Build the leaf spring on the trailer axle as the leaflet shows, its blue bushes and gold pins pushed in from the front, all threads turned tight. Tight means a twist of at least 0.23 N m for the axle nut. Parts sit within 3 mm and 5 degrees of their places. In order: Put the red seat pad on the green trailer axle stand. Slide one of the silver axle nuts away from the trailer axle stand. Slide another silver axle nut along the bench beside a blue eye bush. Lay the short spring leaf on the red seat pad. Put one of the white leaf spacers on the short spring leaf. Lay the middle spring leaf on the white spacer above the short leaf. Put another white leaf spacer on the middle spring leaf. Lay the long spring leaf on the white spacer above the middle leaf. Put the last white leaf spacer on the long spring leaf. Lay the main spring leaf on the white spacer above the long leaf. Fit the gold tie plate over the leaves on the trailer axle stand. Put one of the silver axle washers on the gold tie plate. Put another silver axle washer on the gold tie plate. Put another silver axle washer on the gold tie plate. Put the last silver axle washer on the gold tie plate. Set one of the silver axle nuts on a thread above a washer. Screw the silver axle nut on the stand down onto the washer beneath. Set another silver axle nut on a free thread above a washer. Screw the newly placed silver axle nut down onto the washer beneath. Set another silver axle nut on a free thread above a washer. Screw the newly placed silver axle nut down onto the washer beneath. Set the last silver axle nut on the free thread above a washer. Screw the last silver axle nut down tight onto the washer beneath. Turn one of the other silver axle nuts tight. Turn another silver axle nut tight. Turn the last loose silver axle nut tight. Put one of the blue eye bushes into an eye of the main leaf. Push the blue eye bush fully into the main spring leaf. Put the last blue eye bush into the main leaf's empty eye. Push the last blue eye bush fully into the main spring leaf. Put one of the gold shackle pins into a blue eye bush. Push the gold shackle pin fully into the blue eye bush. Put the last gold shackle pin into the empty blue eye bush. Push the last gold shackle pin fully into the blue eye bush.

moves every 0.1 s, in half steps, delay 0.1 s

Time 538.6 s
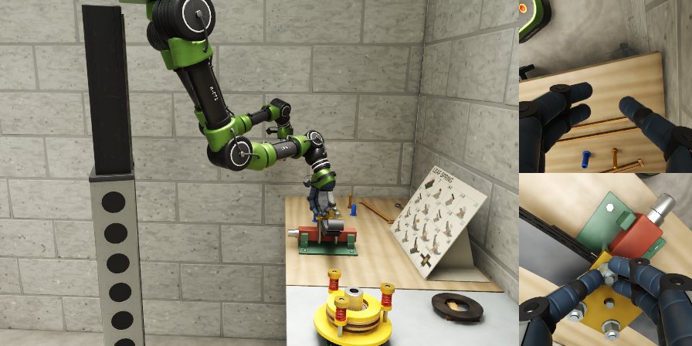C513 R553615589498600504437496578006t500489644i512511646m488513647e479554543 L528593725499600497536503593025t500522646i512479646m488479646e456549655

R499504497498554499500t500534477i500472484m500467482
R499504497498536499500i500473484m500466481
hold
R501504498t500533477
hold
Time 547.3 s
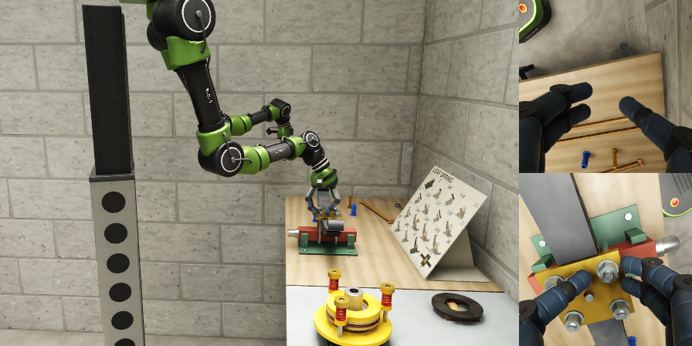C513 R554613590496600501403496524027t500478645i512523646m488521647e473557537 L528593725499600497536503593025t500522646i512479646m488479646e456549655

R573462559500434500500i500499500
R576480562501430498500
R564492552501442498500
R538498528501466498500
hold
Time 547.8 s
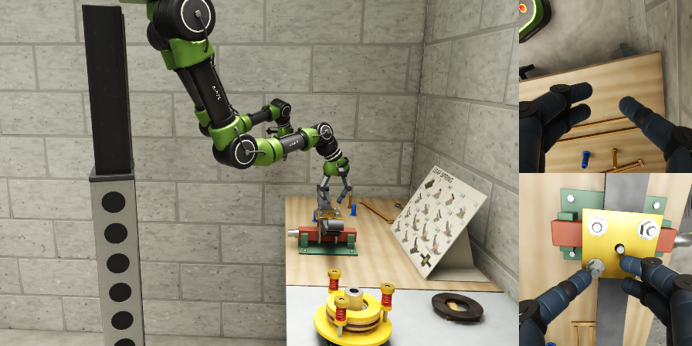C513 R566606600496600499401496485026t500478645i512521646m488521646e483552544 L528593725499600497536503593025t500522646i512479646m488479646e457549655

R502498501503496499500
hold
hold
hold
R499510497
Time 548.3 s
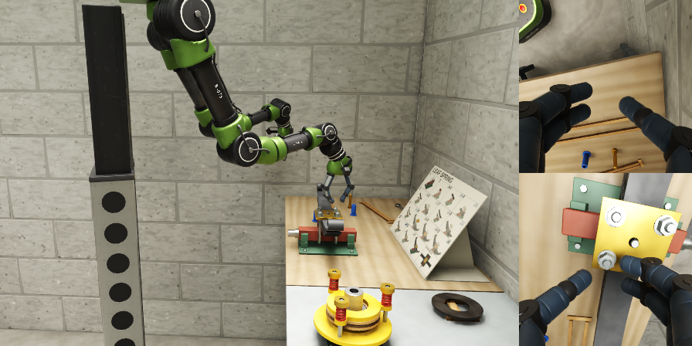C513 R568606602496600500403497478026t500478645i512521646m488521646e485552544 L528593725499600497536503593025t500522646i512479646m488479646e456549655

R499520497500502500500
R497532496498504499500
R496536498
R496534498500504500500
R498528499
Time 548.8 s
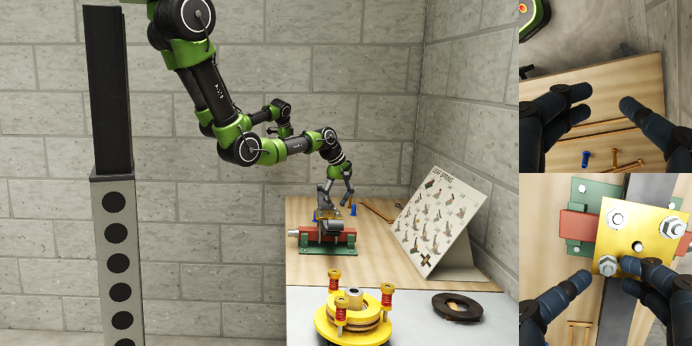C513 R568611602497600499402496480026t500478645i512521646m488521646e485552545 L528593725499600497536503593025t500522646i512479646m488479646e456549655

R499516497
hold
hold
Rt500504500i500497500m500497500
Rt500505500i500496500m500496500
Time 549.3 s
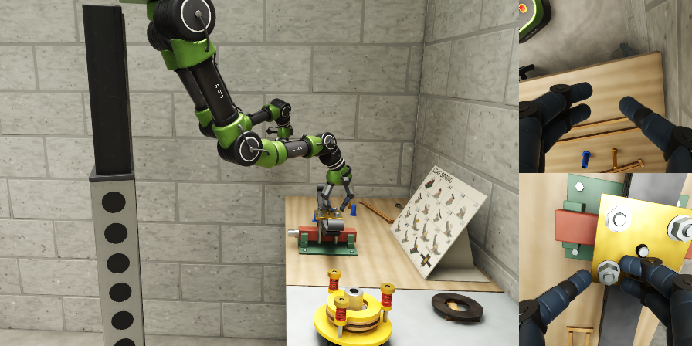C513 R568615602496600499402496481026t500478645i512521646m488521646e485551545 L528593725499600497536503593025t500522646i512479646m488479646e456549655

Rt500505500i500496500
Rt500505500i500496500m500496500
Rt500505500i500496500m500496500
Rt500505500i500496500
Rt500500499i500496501m500496501
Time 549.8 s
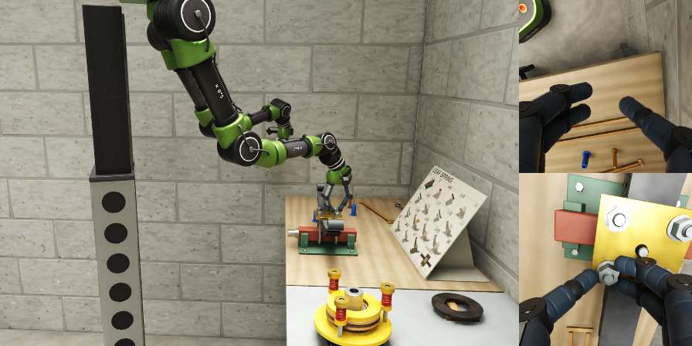C513 R568614602496600499402496481014t500484646i512516646m488516646e485551545 L528593725499600497536503593025t500522646i512479646m488479646e456549655

Rt500499499i500501500m500496500
Rm500495500
Rm500494500
hold
Rm500494500
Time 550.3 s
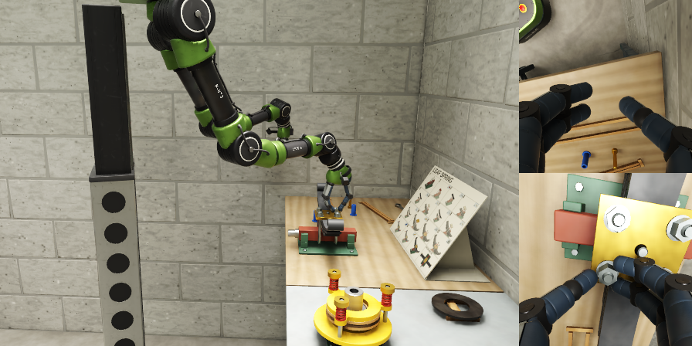C513 R568614602496600499402496481013t500483645i512516647m488511647e485551545 L528593725499600497536503593025t500522646i512479646m488479646e456549655

Rm500493499
Rt500505498i500496498m500494497
Ri500496499
Rt500506498i500495499m500495497
Rm500494497
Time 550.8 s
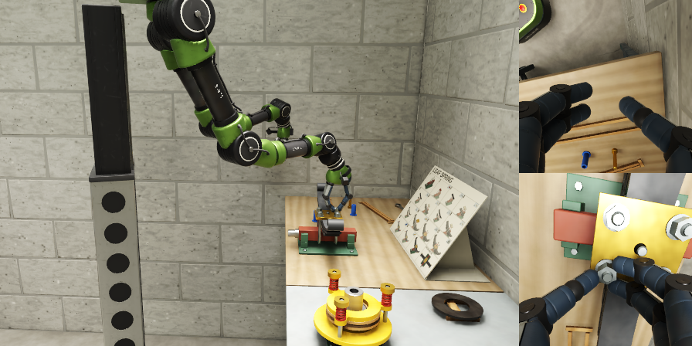C513 R568614602496600500402496481009t500486644i512515646m488509647e485551545 L528593725499600497536503593025t500522646i512479646m488479646e456549655

Rt500505498i500495498m500493497
Rt500506498i500494498m500492497
Rt500507498m500491497
Ri500494498m500491496
R500502496500502500500t500508497i500493498m500490496
R500504496500508500500t500509496i500492497m500489495
R500506496498524499500t500510496i500491497m500488495
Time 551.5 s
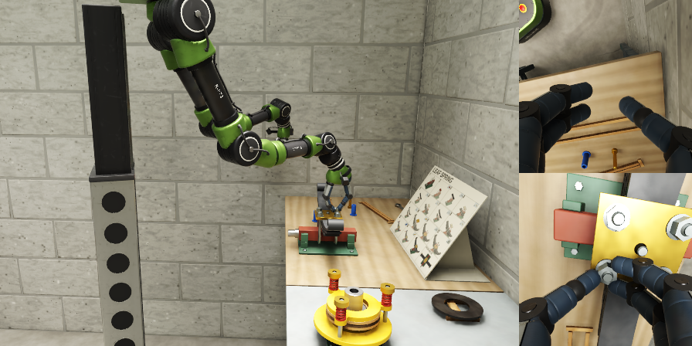C513 R568614602496600500402496481007t500487644i512514646m488509647e485551545 L528593725499600497536503593025t500522646i512479646m488479646e456549655

R500506496498546499500
R501506494498566499500t500511495i500490496m500487494
R501506494500578500500
R499506493500578500500t500513495i500489496m500486494
R499506493498568499500
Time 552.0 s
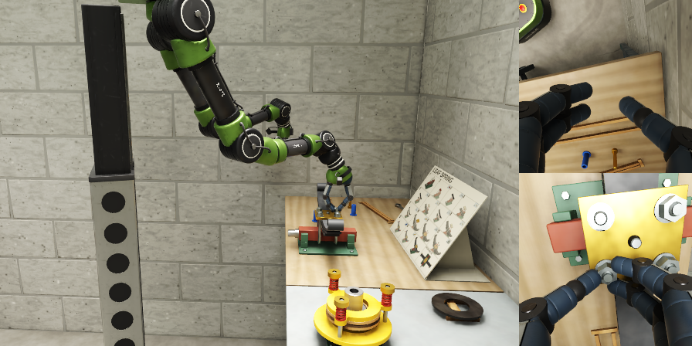C513 R568615602496600501401496513007t500487644i512514646m488508646e487549548 L528593725499600497536503593025t500522646i512479646m488479646e457549655

R499506493498550499500t500514493i500488495m500485493
hold
Rt500516493i500486495m500484493
R498506495498504499500
Rt500517492i500485494m500482492
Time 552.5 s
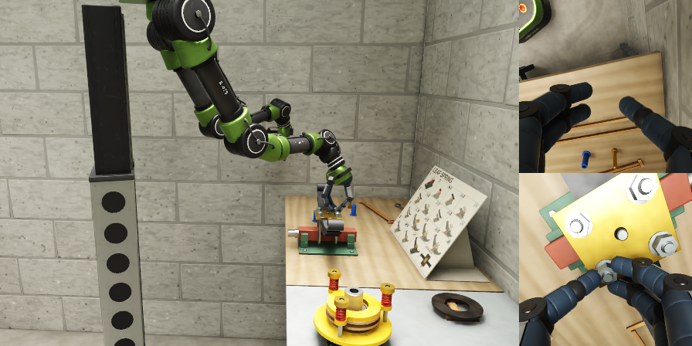C513 R568615602496600502410496544006t500487644i512514646m488508646e490547552 L528593725499600497536503593025t500522646i512479646m488479646e457549655

hold
R498506495498504499500t500518491i500484493m500481491
R498506495498514499500t500519491i500483493
R498506495498530499500t500520490i500483492m500480491
R498506495500550500500
R498506495500566500500t500521489i500481491m500479490
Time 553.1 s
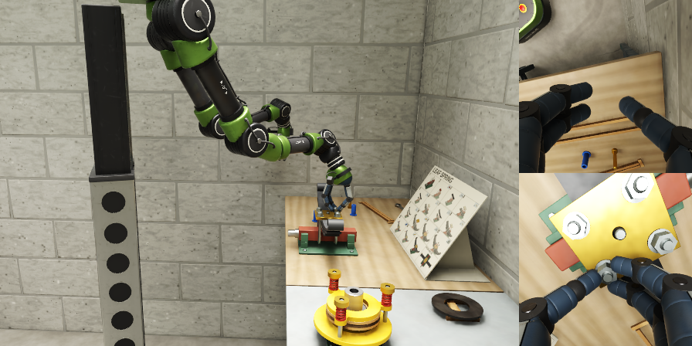C513 R568615602497600502414496550006t500488644i512513646m488508646e491546553 L528593725499600497536503593025t500522646i512479646m488479646e457549655

R498506495498566499500
R498506495498556499500t500523488i500481491m500478489
R498506495498536499500t500524487m500477488
hold
Rt500525486i500481490m500475487
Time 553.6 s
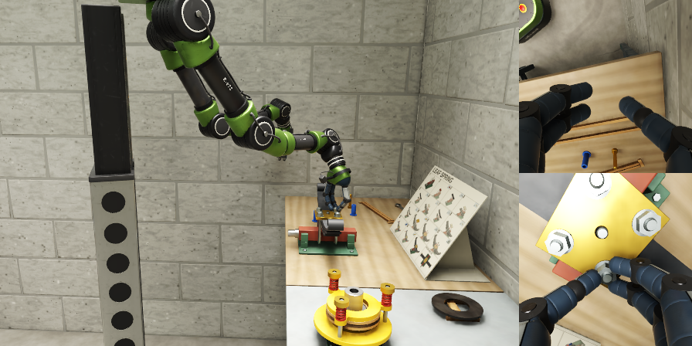C513 R568615601498600504440496580006t500487644i512512645m488509647e495542557 L528593725499600497536503593025t500522646i512479646m488479646e457549655

hold
Rt500526485i500480490m500473486
hold
R500506496497510501500t500527484i500479489m500472485
R498506495497524501500
R498506495497542501500t500529483i500477488m500471484
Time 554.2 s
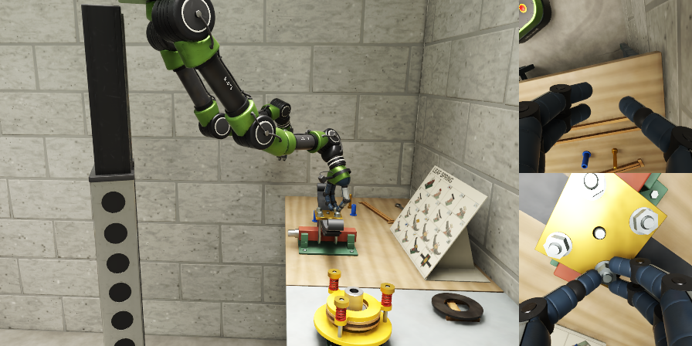C513 R568615601498600504443495582006t500488644i512512645m488509647e496542557 L528593725499600497536503593025t500522646i512479646m488479646e457549655

R498506495498560499500
R498506495496568498500t500530482m500470483
R496506494496564498500t500530481i500476487
R496504494497548501500
Rt500532479i500475486m500470482
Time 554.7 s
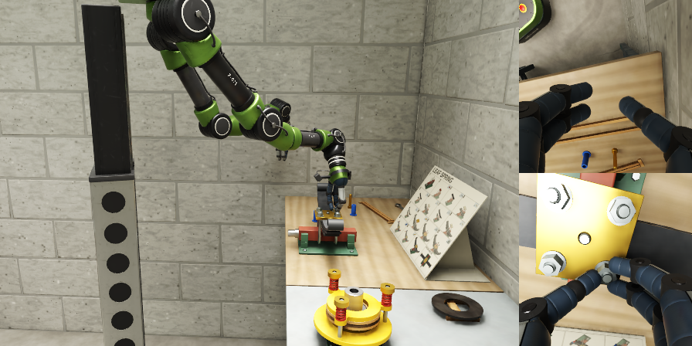C513 R568615601500600504479496598005t500488644i512511645m488508646e501536561 L528593725499600497536503593025t500522646i512479646m488479646e457549655

hold
Rt500533478i500474485m500469481
hold
hold
R497506496497520501500
R497506496497536501500
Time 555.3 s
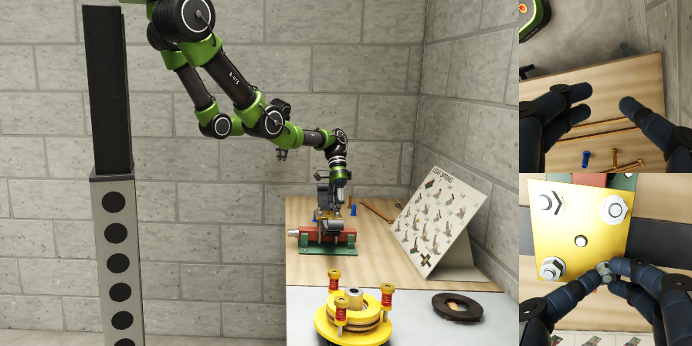C513 R568615601500600505486495599005t500488644i512512645m488509646e502535562 L528593725499600497536503593025t500522646i512479646m488479646e457549655

R496506496497550501500
R496506494497550501500
R498506495497538501500
hold
hold
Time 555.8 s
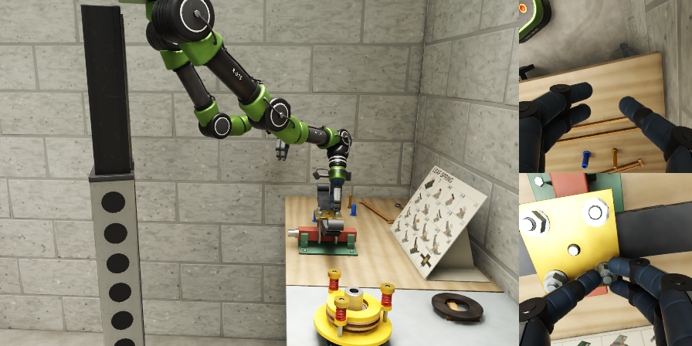C513 R568615601500600504513496599006t500487644i512511645m488510647e507529564 L528593725499600497536503593025t500522646i512479646m488479646e457549655

hold
hold
R498506495498518499500
R498506495498530499500
R498506495497540501500
R498506495497540501500
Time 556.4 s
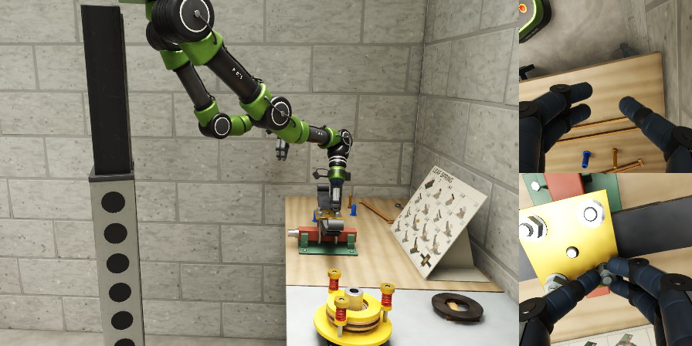C513 R568615601501600505520495598006t500487644i512510645m488510647e508528564 L528593725499600497536503593025t500522646i512479646m488479646e457549655

R498506495497532501500i500478488m500465480
hold
hold
Rt500535476i500477486m500467481
hold
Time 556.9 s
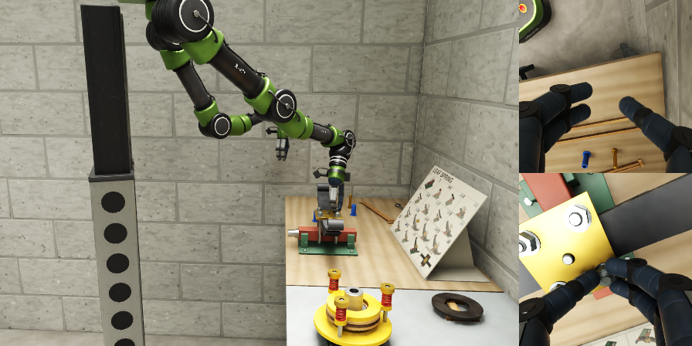C513 R568615601502600504537496593006t500486644i512508644m488510647e512523566 L528593725499600497536503593025t500522646i512479646m488479646e457549655

hold
R499506493499516502500
R499506493499528502500e536444518
R497504492499540502500
R496504491497540501500e527452509
R496504491497532501500e516472504
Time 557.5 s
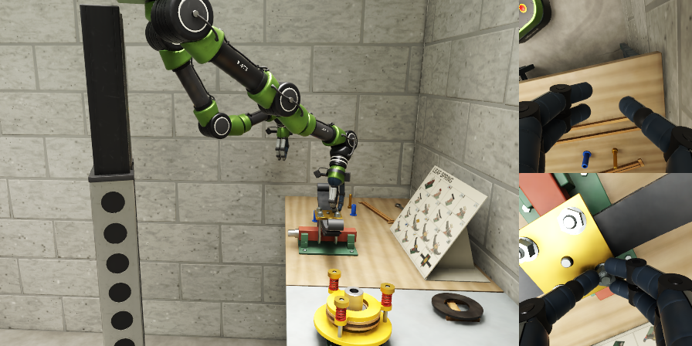C513 R568615602502600504546496588006t500486644i512508644m488510646e515518568 L527593725499600497536503593025t500522646i512479646m488479646e457549655

Re510482503
Re503494499
Re499502497
Re497504496
Re497504496
